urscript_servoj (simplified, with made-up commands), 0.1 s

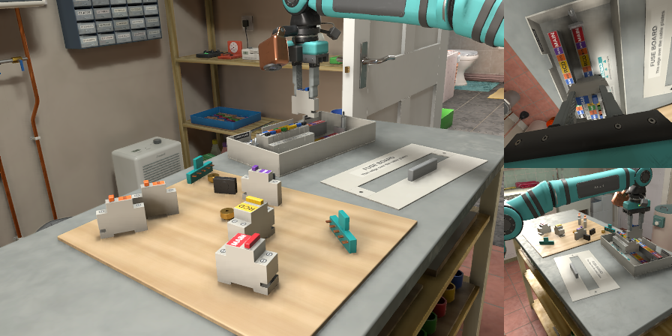R joints 5 27 59 0 95 -87, 912 -75 150, 0 1 -100, -99 14 1, 42. Base. Camera 236 829 377, 65 -67 -35, -73 -68 -6
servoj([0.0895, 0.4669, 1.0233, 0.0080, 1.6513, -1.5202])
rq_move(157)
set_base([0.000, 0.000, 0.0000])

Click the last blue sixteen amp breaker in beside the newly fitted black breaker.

servoj([0.0915, 0.4638, 1.0415, -0.0019, 1.6306, -1.5388])
rq_move(180)
set_base([0.000, 0.000, -0.0002])
